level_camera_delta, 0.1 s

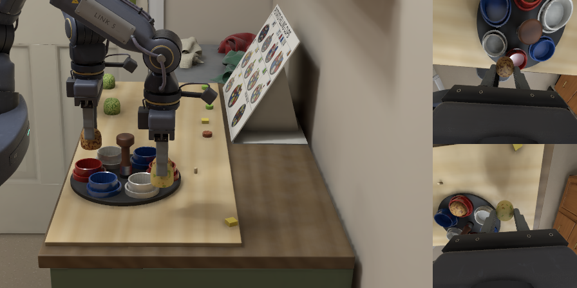R -85 565 1214, 0 100 0, 4 0 -100, 39. L -251 567 1385, 0 100 1, 4 1 -100, 39. Base. Camera 682, 1 39 92, 100 -3 0

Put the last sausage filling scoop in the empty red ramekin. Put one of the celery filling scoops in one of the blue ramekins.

R500500500500500500498 L498505472499500500498 B500500500
